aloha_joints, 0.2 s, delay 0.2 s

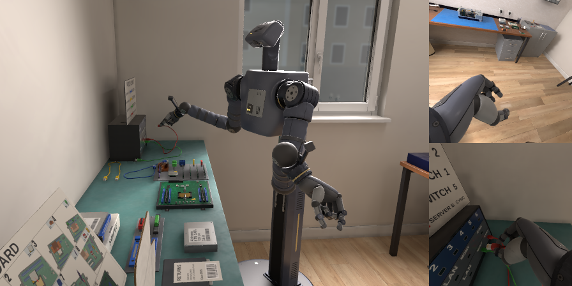R joints -28 34 60 101 13 -60 96, 268 -786 170, 66 -32 -68, -43 -90 0, 1, tips 14 34 124, 16 56 126, 6 45 63, -10 43 56, -22 42 51. L joints 19 10 43 108 -49 -99 114, 339 647 170, 37 62 -70, 92 -34 19, 17, tips 15 -24 124, 15 -69 125, 6 -43 74, -9 -40 65, -22 -39 59. Torso joints 789. Base. Camera 979 1168 577, -48 -84 -25, -87 49 1
[0.330, 0.167, 0.744, 1.889, -0.863, -1.721, 1.986, 0.18, 0.015, -0.024, 0.124, 0.015, -0.069, 0.125, 0.006, -0.043, 0.074, -0.009, -0.040, 0.065, -0.022, -0.039, 0.059, -0.496, 0.598, 1.051, 1.759, 0.229, -1.048, 1.678, 0.01, 0.014, 0.034, 0.124, 0.016, 0.056, 0.126, 0.006, 0.045, 0.063, -0.010, 0.043, 0.056, -0.022, 0.042, 0.051, 0.789, 0.000, 0.000, 0.000]

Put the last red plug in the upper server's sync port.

[0.331, 0.168, 0.743, 1.889, -0.863, -1.722, 1.985, 0.17, 0.015, -0.024, 0.124, 0.015, -0.070, 0.126, 0.006, -0.043, 0.074, -0.009, -0.040, 0.065, -0.021, -0.039, 0.059, -0.466, 0.743, 1.031, 1.416, 0.348, -0.837, 1.579, 0.00, 0.019, 0.068, 0.108, 0.023, 0.021, 0.107, 0.006, 0.045, 0.063, -0.010, 0.043, 0.056, -0.021, 0.042, 0.051, 0.788, 0.000, 0.000, 0.000]
